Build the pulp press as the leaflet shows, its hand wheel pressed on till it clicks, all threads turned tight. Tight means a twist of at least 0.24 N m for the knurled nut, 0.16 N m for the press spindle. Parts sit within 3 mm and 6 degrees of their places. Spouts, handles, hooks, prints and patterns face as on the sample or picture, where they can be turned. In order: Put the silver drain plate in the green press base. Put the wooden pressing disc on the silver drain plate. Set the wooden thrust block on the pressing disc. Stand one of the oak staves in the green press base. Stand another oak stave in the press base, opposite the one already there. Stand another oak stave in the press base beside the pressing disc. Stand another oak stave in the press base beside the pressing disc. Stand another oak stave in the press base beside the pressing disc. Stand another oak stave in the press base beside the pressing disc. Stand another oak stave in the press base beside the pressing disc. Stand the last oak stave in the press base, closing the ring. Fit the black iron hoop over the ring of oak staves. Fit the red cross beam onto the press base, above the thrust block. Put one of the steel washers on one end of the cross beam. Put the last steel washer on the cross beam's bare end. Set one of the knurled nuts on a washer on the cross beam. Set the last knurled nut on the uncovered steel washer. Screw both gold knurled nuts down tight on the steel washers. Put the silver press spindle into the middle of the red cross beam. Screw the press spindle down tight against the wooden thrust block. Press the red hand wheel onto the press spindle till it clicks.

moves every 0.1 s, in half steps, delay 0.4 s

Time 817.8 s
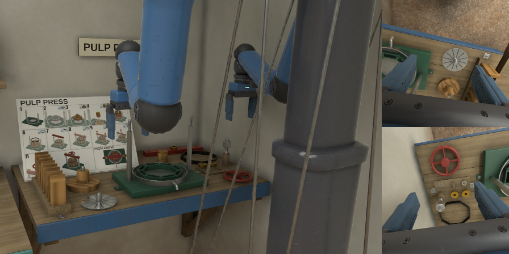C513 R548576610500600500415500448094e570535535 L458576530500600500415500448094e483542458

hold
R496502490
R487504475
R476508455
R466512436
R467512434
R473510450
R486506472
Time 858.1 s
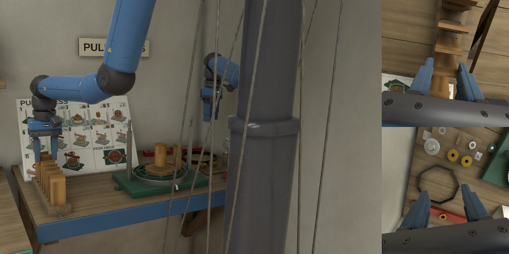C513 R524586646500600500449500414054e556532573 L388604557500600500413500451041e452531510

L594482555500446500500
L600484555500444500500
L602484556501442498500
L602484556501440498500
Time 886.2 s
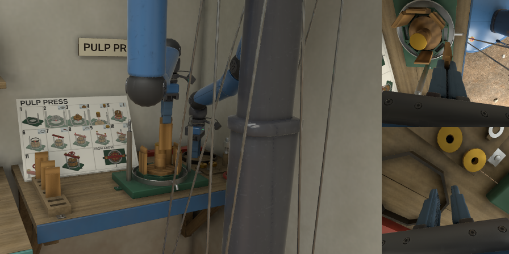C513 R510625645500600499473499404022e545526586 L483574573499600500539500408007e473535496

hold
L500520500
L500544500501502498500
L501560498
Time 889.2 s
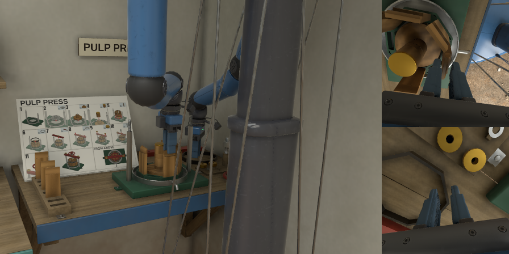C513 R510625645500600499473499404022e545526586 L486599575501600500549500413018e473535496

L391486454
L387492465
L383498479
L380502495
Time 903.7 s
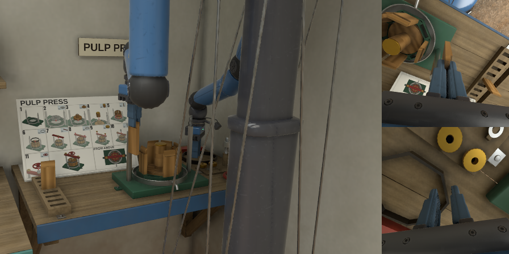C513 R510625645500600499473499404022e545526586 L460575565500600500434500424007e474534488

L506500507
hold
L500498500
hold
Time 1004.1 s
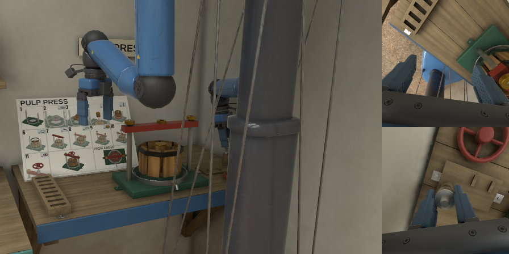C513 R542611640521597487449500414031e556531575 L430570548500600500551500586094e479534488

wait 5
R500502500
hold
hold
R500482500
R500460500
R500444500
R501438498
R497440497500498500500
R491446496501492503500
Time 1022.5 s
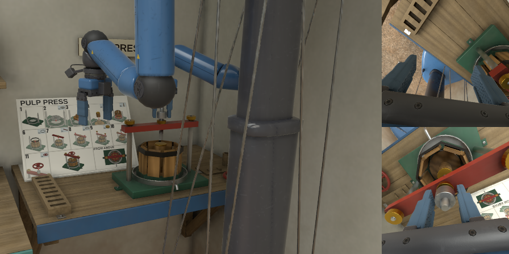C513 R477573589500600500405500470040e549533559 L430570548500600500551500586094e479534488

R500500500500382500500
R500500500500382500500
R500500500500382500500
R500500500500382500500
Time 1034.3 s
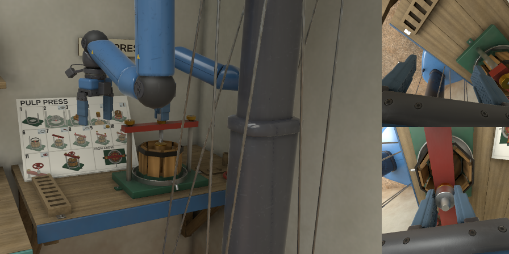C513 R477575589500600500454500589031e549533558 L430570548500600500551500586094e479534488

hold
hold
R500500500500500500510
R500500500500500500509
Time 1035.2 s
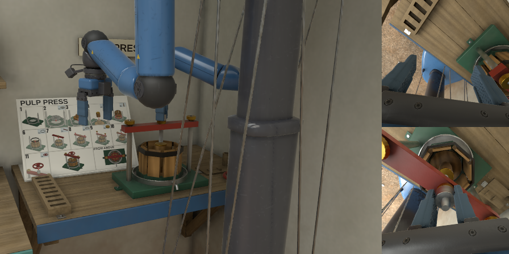C513 R477575589500600500522500598032e549533558 L430570548500600500551500586094e479534488

R500498500500424500500
R500500500500400500500
R500500500500390500500
R500500500498388499500
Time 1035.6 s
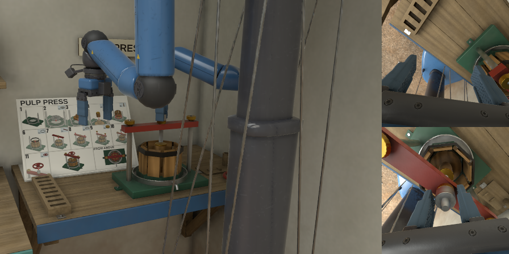C513 R477575589500600500514500599040e549533558 L430570548500600500551500586094e479534488

R500500500498388499500
R500500500500390500500
R502500501500390500500
R500498500500388500500
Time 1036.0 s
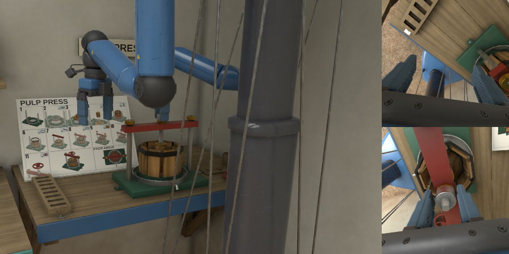C513 R477575589500600500448500585040e550533558 L430570548500600500551500586094e479534488

R500498500500388500500
R500500500500394500500
R500500500500412500500
R500500500500436500460
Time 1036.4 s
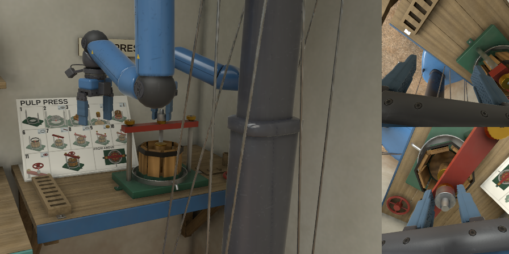C513 R477575589500600500402500518040e549533558 L430570548500600500551500586094e479534488

R500500500500466500500
hold
hold
hold
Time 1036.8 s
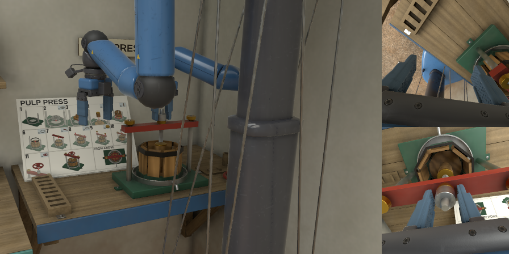C513 R477575589500600500417500444040e549533558 L430570548500600500551500586094e479534488

hold
R500498500500504500500
R500498500500524500500
R500498500500550500500
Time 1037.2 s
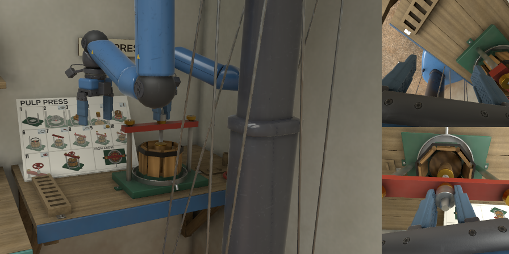C513 R477575589500600500426500432031e549533558 L430570548500600500551500586094e479534488

R501498498500580500500
R501498498500604500500
R501498498500612500500
R500498500500614500500
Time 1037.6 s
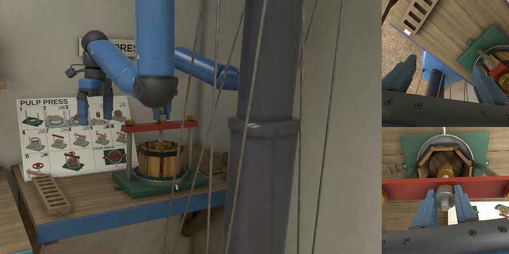C513 R477575589500600500418500442031e550533558 L430570548500600500551500586094e479534488

R500498500500616500500
R500498500500612500500
R500498500500592500500
R500498500500568500500
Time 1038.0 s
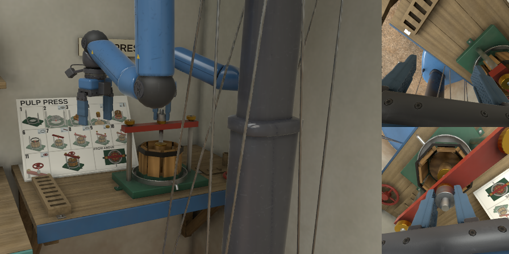C513 R477575589500600500401500515031e550533558 L430570548500600500551500586094e479534488

R500498500500538500500
hold
hold
hold
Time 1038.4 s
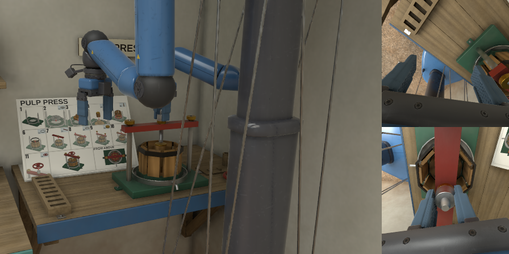C513 R477575589500600500437500577031e549533558 L430570548500600500551500586094e479534488

hold
hold
R502498501
hold
hold
R502496501500504500512
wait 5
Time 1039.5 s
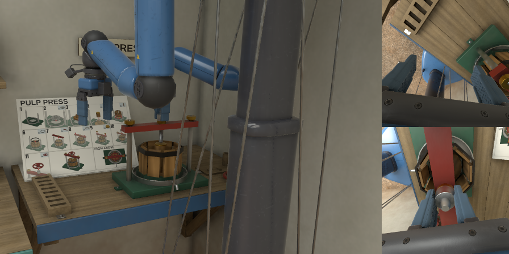C513 R477575589500600500444500583031e550533558 L430570548500600500551500586094e479534488

R500490500
R500472500
R504462502502502501500
R514466508504504502500
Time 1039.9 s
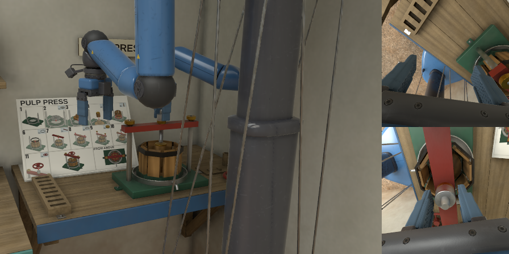C513 R478575589500600500446500584043e550533558 L430570548500600500551500586094e479534488

R538480512503504503503
R573496513504506502500
R596516499504506500500
R603534476504500495500
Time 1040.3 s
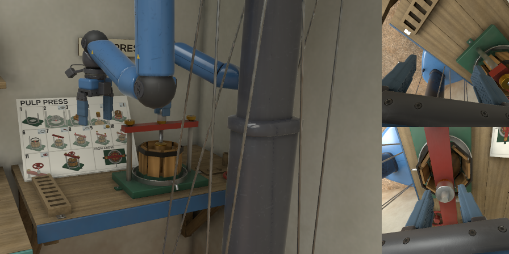C513 R478570589499600500446499584043e549533559 L430570548500600500551500586094e479534488

R602550469503498493500
R597564482503498493500
R589576505503498493500
R584582527501500492500
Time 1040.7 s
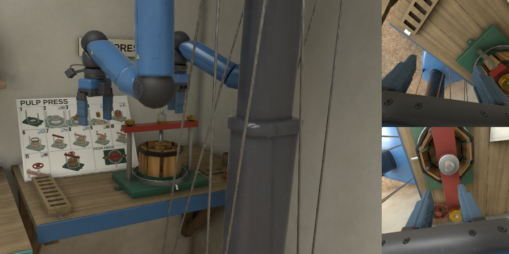C513 R492569591498600503450496586046e561534554 L430570548500600500551500586094e479534488

R581584540501502492500
R579584544503502493500
R578584541503502493500
R579584540503502493500
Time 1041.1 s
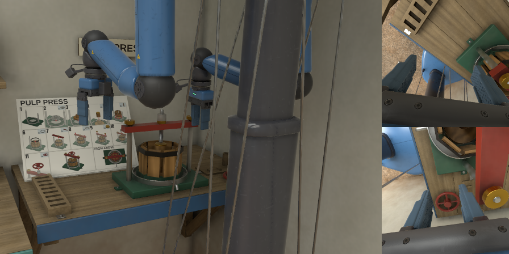C513 R513582588503600506448497586046e579533543 L430570547500600500551500586094e479534488

R578584541503502493500
R574580540503502493500
R563568535503502493500
R547550528
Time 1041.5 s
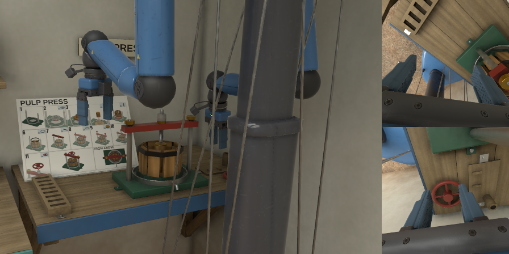C513 R531601597509599506449499586046e580532536 L430570548500600500551500586094e479534488

R526530520503500497500
R511512509
hold
hold
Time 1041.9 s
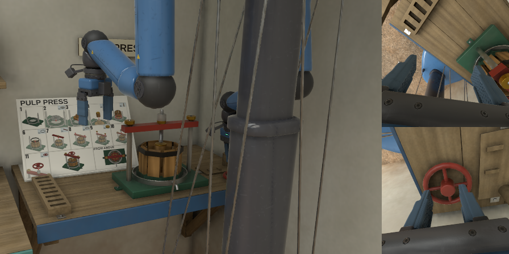C513 R547618604514599507451501587046e574532534 L430570548500600500551500586094e479534488

hold
hold
hold
R497500501
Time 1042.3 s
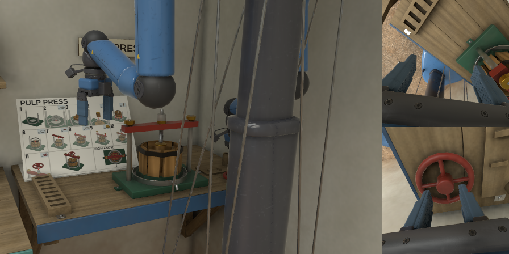C513 R551623607515598508451500587046e572533535 L430570548500600500551500586094e479534488

hold
hold
hold
R500512500
R500524500
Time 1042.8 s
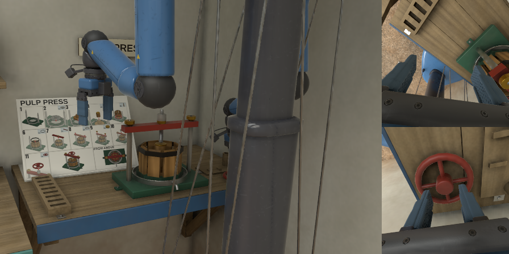C513 R550623607515598509451500587046e572533536 L430570548500600500551500586094e479534488

R500528500
R500524500
R501514498
hold
hold
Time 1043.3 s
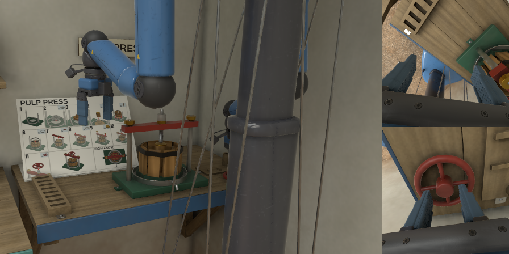C513 R550625607515598509451500587046e572533537 L430570548500600500551500586094e479534488

R500500500500500500460
R500500500500500500460
R500500500500500500460
hold
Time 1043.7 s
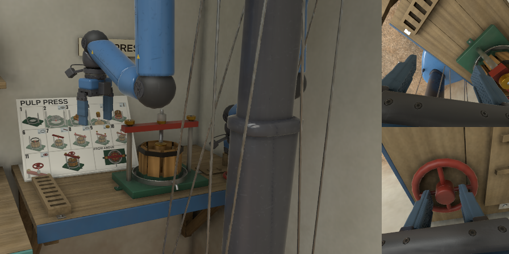C513 R550629607515598509451500587046e571533538 L430570548500600500551500586094e479534488

hold
R500500500500500500467
hold
hold
hold
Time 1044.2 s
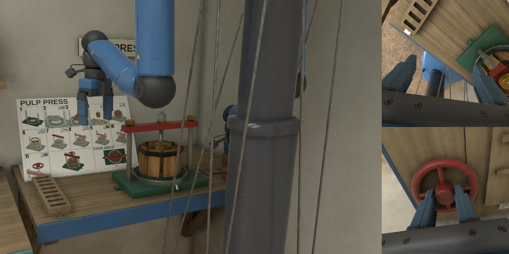C513 R550629607515598509451500587031e571533538 L430570548500600500551500586094e479534488

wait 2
R498480499
R494458498499498502500
R481436488499486502500
R465422475498474504500
R448412463497462503500
R438410457496454505500
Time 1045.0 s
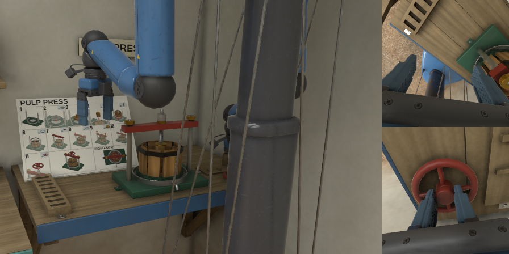C513 R550627607515598509451500587031e572533537 L430570548500600500551500586094e479534488

R432410454498450506500
R432410454498448506500
R431412452498448504500
R429412453498448504500
